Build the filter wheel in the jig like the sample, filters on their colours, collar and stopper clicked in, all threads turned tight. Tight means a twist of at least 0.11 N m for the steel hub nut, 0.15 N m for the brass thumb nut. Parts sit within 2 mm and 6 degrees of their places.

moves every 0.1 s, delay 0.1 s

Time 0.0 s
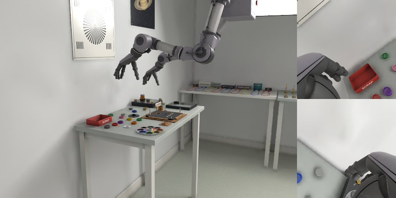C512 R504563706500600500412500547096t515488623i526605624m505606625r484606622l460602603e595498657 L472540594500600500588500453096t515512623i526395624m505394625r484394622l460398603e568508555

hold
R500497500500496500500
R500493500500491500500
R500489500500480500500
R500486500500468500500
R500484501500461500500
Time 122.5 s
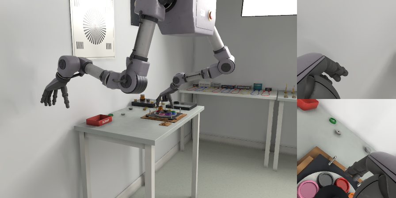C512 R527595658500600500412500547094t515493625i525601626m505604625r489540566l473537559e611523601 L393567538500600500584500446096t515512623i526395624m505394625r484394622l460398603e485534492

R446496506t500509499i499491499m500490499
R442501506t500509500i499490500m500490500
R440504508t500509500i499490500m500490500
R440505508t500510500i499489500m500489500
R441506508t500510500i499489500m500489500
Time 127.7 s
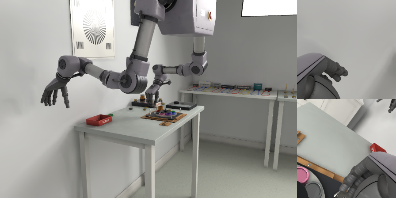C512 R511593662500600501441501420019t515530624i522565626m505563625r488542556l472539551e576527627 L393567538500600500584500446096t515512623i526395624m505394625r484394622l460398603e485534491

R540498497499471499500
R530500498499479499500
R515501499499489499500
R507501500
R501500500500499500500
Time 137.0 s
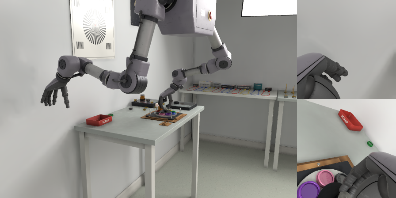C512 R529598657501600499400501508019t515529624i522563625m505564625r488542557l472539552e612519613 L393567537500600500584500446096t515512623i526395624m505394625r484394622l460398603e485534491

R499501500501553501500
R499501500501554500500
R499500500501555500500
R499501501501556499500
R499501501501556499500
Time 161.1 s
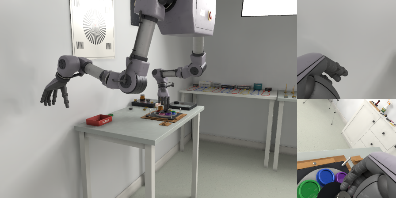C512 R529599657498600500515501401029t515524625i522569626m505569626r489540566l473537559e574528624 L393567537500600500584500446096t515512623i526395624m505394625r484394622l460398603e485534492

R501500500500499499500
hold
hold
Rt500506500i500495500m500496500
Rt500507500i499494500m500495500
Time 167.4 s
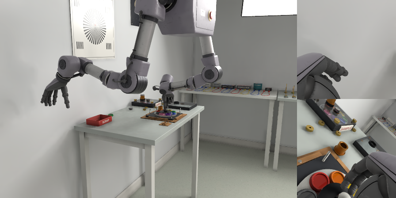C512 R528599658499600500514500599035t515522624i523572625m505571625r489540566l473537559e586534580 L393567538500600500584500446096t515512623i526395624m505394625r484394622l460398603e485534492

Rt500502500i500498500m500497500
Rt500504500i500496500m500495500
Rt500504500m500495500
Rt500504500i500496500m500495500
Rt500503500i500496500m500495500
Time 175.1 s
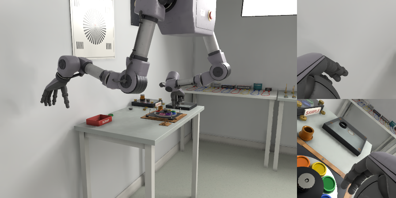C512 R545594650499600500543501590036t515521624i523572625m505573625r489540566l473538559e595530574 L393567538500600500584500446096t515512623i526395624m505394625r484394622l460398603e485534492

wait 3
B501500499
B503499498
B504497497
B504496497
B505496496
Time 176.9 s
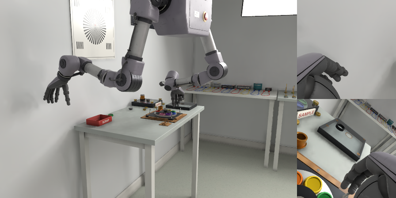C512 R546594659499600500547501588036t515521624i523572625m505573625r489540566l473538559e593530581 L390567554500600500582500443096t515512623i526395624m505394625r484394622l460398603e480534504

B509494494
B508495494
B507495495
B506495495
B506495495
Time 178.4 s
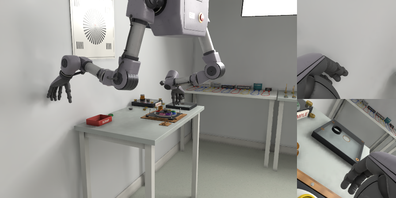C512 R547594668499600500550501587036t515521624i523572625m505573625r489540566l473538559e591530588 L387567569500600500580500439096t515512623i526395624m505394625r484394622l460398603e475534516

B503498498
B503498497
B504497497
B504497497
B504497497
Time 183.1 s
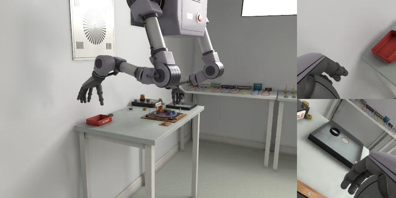C512 R548594673499600500552501585036t515521624i523572625m505573625r489540566l473538559e591530592 L431567553500600500578500438096t515512623i526395624m505393625r484394622l460398603e518529496

R501495504500497500500t500497500i500503500m500502500
R501491511500492500500t500494500i501506500m500506500
R503492527500481500500t500493500i501506500m500506500
R505497543500470500500
R507500555500462500500
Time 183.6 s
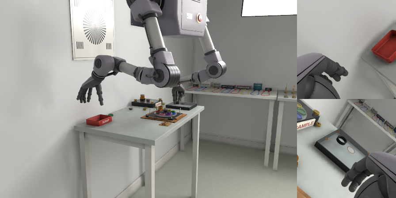C512 R549591680499600500534501594048t515515624i523578625m505578625r489540566l473538559e596529597 L431567553500600500578500438096t515512623i526395624m505393625r484394622l460398603e518529496

R506503560500457500500i500501500
R506505562500455500500
R506505559500457500500
R505504552501463501500
R504504543501470501500
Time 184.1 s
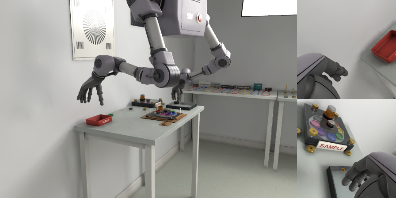C512 R553593711501600499459501591050t515514624i523579625m505579625r489540566l473538559e614516631 L432567553500600500578500438096t515512623i526395624m505393625r484394622l460398603e518529496

R504506539500473500500
R504506538500475500500
R504506536501475500500
R504506532501476500500
R502506526500480500500
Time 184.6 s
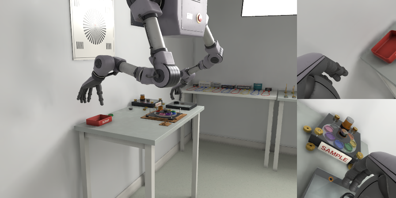C512 R555597731501600500422501562050t515514624i523579625m505579625r489540566l473538559e608510652 L431567553500600500578500438096t515512623i526395624m505393625r484394622l460398603e518529496

R500506520500485501500
R500505510500491500500
hold
hold
hold
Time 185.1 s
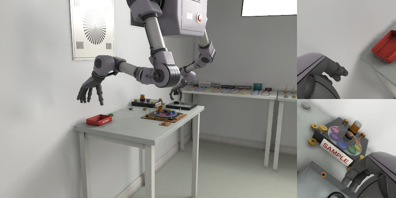C512 R556599738500600500412500547050t515514624i523579625m505579625r489540566l473538559e597510661 L431567553500600500578500438096t515512623i526395624m505393625r484394622l460398603e518529496

R499501499500501501500
R500502498
R500507498500501500500
R500510499
R499511500
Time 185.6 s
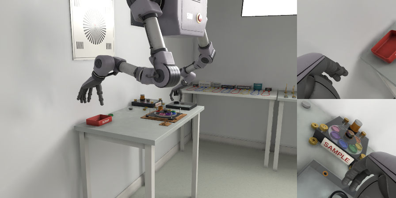C512 R556601738500600500412500548050t515514624i523579625m505579625r489540566l473538559e597511661 L432567553500600500578500438096t515512623i526395624m505393625r484394622l460398603e518529496

R500510500
hold
hold
R501500500
hold
Rt500502500i500498500m500499500
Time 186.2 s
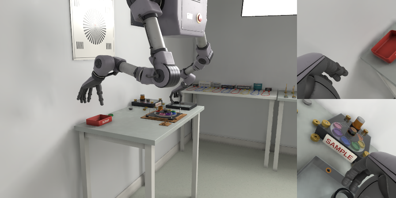C512 R556604738500600500412500548050t515514624i523579625m505579625r489540566l473538559e593512661 L431567553500600500578500438096t515512623i526395624m505393625r484394622l460398603e518529496

Rt500505500i500495500m500495500
hold
Rt500505500i500495500m500496500
Ri500495500m500496500
Rt500499500i500495500m500496500
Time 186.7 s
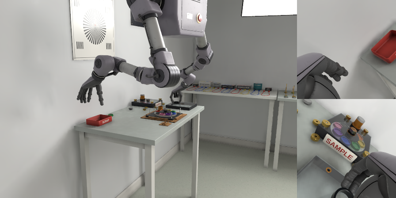C512 R556604738500600500412500548039t515519624i523573625m505573625r489540566l473538559e593512661 L431567553500600500578500438096t515512623i526395624m505393625r484394622l460398603e518529496

Ri500498500m500499500
Rt501519496i499492498m500493497r500500499l500500499
Rt504539487i499483495m500484494r500500497l500500497
Rt506551477i498476491m500477490
R499499500t506548478r500500497l500500498
R499493499t506549477i498474491m500475490r500500497l500500498
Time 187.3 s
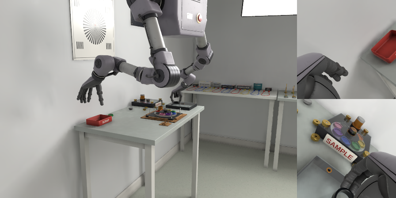C512 R556604737500600500412500548034t515522624i523570625m505572624r489540563l473538557e593512661 L431567553500600500578500438096t515512623i526395624m505393625r484394622l460398603e518529496

R498486496l500500498
R493479485r500500497l500500498
R484475469
R477475455m500475489r500501497l500501498
R473478449
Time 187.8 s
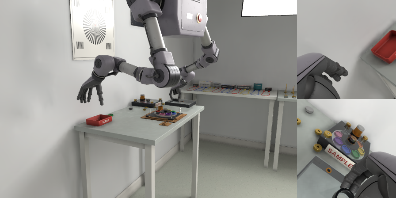C512 R552596731500600500412500548034t513521624i522569625m505571625r489540559l473538554e605509656 L431567553500600500578500438096t515512623i526395624m505393625r484394622l460398603e518529496

R470481446
R471485446t508550475r500501499l500501498
R471487446
R471488445500499500500
R470490444
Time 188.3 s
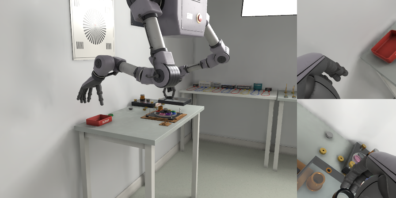C512 R537587703500600500412500548034t513522624i522569625m505571625r488542557l472539551e616511641 L431567553500600500578500438096t515512623i526395624m505393625r484394622l460398603e518529496

R471492444
R472495446
R472497447t509549476r500501499l500501500
R474501453
R480506463499499500500
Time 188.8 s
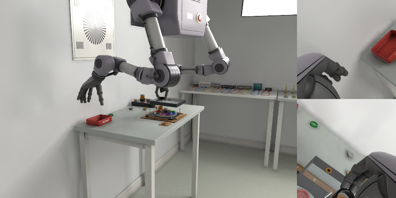C512 R520583671500600501412500547034t514522624i522569625m505571625r488543556l472540551e600528604 L431567553500600500578500438096t515512623i526395624m505393625r484394622l460398603e518529496

R489513479
R496517492
R499518499
R500517500
R500511500
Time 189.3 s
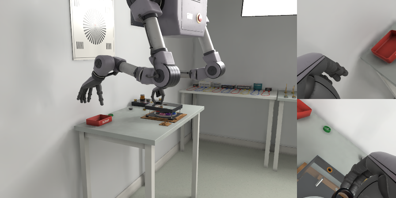C512 R516591663500600500412500547034t516522624i522569625m505571625r488543556l472540551e593530596 L431567553500600500578500438096t515512623i526395624m505393625r484394622l460398603e518529496

R500504500
hold
hold
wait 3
R500499501
hold
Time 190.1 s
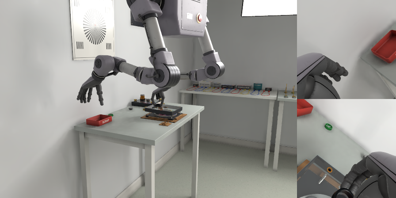C512 R516593663500600500412500547034t516522624i522569625m505571625r488543556l472540551e593530596 L431567553500600500578500438096t515512623i526395624m505393625r484394622l460398603e518529496

hold
hold
R501502500500500498500
R502504500499499496500
R501505500
R500505501
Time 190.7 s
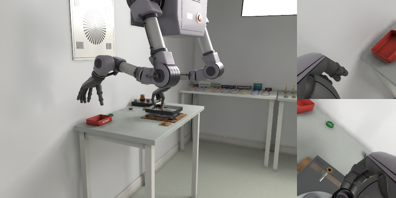C512 R517594663503600499411503546034t516522624i522569625m505571625r488543556l472540551e592530596 L431567553500600500578500438096t515512623i526395624m505393625r484394622l460398603e518529496

R500506500
R500506500
R500506500
R500506500
R499505500
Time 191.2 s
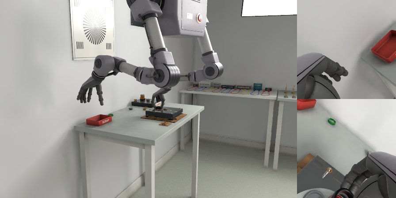C512 R517598663503600499411503546034t516522624i522569625m505571625r488543556l472540551e591531597 L431567553500600500578500438096t515512623i526395624m505393625r484394622l460398603e518529496

R500504501
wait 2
R500499500
hold
R500500500t504539485i499481494m500481493
Rt501514497i500493499m500493498
Rt500499500i500501500m500500501
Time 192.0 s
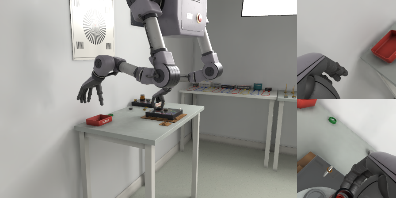C512 R517600663503600499411503546034t515521624i523570625m505571625r488543556l472540551e591531597 L431567553500600500578500438096t515512623i526395624m505393625r484394622l460398603e518529496

Rm500501500
R500500500500500500500i500501500
Rt500501500m500501500
Rt500499500i500503500m500503500
Rt500495499i501507500m500507500r500499503l500499502
Rt500493499i501511500m500508500r500499505l501498505
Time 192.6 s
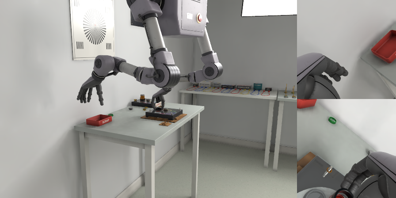C512 R516600663503600499411503546041t515518624i523573625m505574625r488543556l472540551e591531597 L431567553500600500578500438096t515512623i526395624m505393625r484394622l460398603e518529496

Rt500497500i501507500m500505500r500499505l501497506
R500499500i500503500m500501500r500499505l500499505
R501491499t499500501i500499500m500498500r500499505l500500504
R499483502t499501501i500497500r500499504l500500502
R492484513t500501500
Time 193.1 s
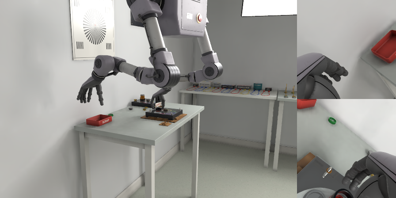C512 R517597663503600499411503546051t515514624i524581625m505579625r489541564l473538559e591531597 L431567553500600500578500438096t515512623i526395624m505393625r484394622l460398603e518529496

R483489526r500499501
R475496541500501501500
R469501552
R467506555501500501500
R466510554501500502500
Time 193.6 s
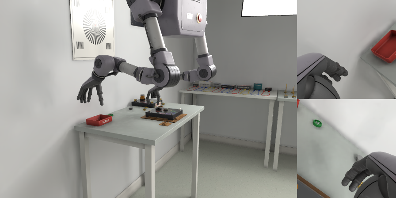C512 R507594679502600499412502547049t515515624i523579625m505579625r489540566l473538559e583534612 L431567553500600500578500438096t515512623i526395624m505393625r484394622l460398603e518529496

R469516548
R474520542501501501500
R482521528
R491519514
R498513504 L501500499
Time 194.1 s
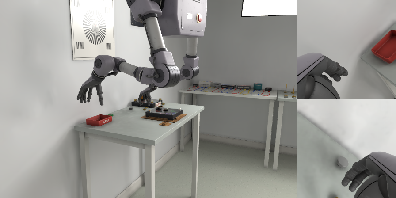C512 R492602703500600500412500547049t515515624i523579625m505579625r489540566l473538559e563534632 L431567553500600500578500438096t515512623i526395624m505393625r484394622l460398603e518529496

hold
hold
R500500499
hold
hold
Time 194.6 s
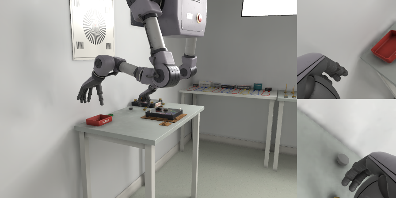C512 R492605704500600500412500547049t515515624i523579625m505579625r489540566l473538559e561533633 L432567553500600500578500438096t515512623i526395624m505393625r484394622l460398603e518529496

Rt500503500i500497500m500497500
R500501499t500505500i500495500m500495500
Rm500495500
R500502500t500504500i500495500m500495500
R500506500t500504500
R500510500t501511498i500494499m500495498r500500499
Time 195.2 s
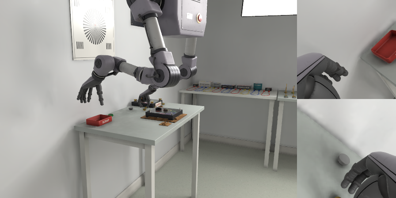C512 R492606704500600500412500547038t515520624i523573625m505573625r489540566l473538559e561534633 L432567553500600500578500438096t515512623i526395624m505393625r484394622l460398603e518529496

R500511500t499500500i500499500m500499500r500500501
R499509500t500504500i500498500m500498500r500500501
R499505500t499497501i500502501m500501501
hold
Ri500501500
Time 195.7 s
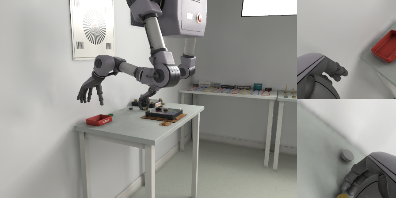C512 R491610704500600500412500547031t515524624i523571626m505570625r489540566l473538559e559533634 L432567553500600500578500438096t515512623i526395624m505393625r484394622l460398603e518529496

Rm500501500
Rt500502500i500497500m500499500
Rt500505500i500495500m500495500
Rt500505500i500495500
Rt500505500i499494500m500495500
Rt500505500i500495500m500495500
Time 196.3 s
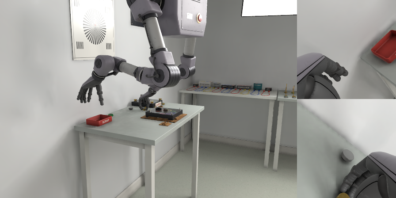C512 R491610704500600500412500547022t515529624i522565625m505565625r489540566l473538559e559533634 L432567553500600500578500438096t515512623i526395624m505393625r484394622l460398603e518529496

Rt500504500i499494500m500495500
Rt500501500i500498500m500499500
Rt501506498i500497499m500498499r500500499
Rt501513496i500495498m500496498r500500497l500500498
Rt502516495i499493497m500494497
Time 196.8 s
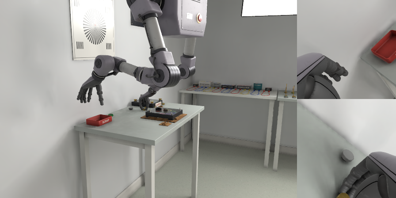C512 R491610704500600500412500547017t515531624i522562626m505563625r489540565l473538559e559533634 L432567553500600500578500438096t515512623i526395624m505393625r484394622l460398603e518529496

R500499500t501514496r500500497l500500497
R501493500500499500500t501514496i499492498m500493497r500500497
R504486498500496500500r500500497l500500498
R517477492500485500500t502514496r500500497l500500498
R532472483500473500500
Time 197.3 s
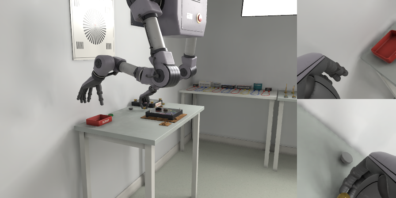C512 R493606703500600500410500543016t514531624i522562626m505563625r489540561l473538555e561533633 L431567553500600500578500438096t515512623i526395624m505393625r484394622l460398603e518529496

R546475475499461500500r500501497l500501498
R553480470499453500500
R556485469499450500500
R556489468499450500500r500501499l500501498
R557492467498449500500
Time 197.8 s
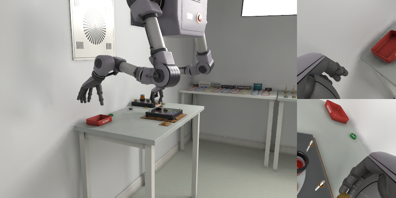C512 R518595689501600501405501468016t515531624i522562626m505563625r488541557l473539553e590526640 L432567553500600500578500438096t515512623i526395624m505393625r484394622l460398603e518529496

R557494468498449500500
R557496469498450500500r500501499l500501499
R552499471498454500500
R541501477499463499500
R530501483499473499500
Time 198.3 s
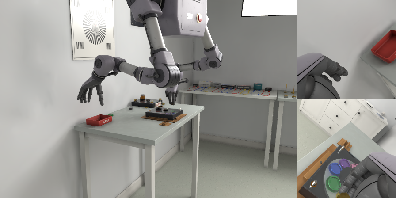C512 R546593672499600500463500407016t515531624i522562626m505563625r488542556l472540551e605517644 L432567553500600500578500438096t515512623i526395624m505393625r484394622l460398603e518529496

R517501491499485499500
hold
R501501500
hold
hold
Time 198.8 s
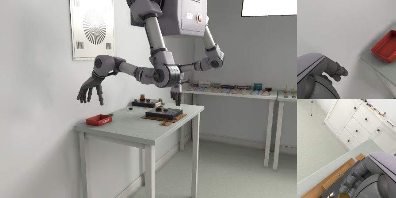C512 R552594669500600500481500402016t515531624i522562626m505563625r488542556l472540551e607517642 L431567553500600500578500438096t515512623i526395624m505393625r484394622l460398603e518529496

hold
R504500495
R508501491
R509503491
R506504494
R503505497
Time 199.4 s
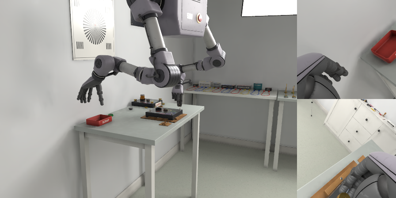C512 R555594666500600500481500402016t515531624i522562626m505563625r488542556l472540551e610516641 L432567553500600500578500438096t515512623i526395624m505393625r484394622l460398603e518529496

R501506498
R500506499
R499506500
R500505501
R500504500
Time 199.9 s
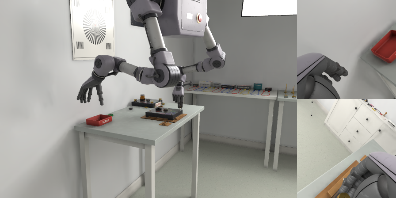C512 R555597665500600500481500402016t515531624i522562626m505563625r488542556l472540551e609517639 L432567553500600500578500438096t515512623i526395624m505393625r484394622l460398603e518529496

R500503500
hold
hold
R501500500501523500500
R501500499501546500500
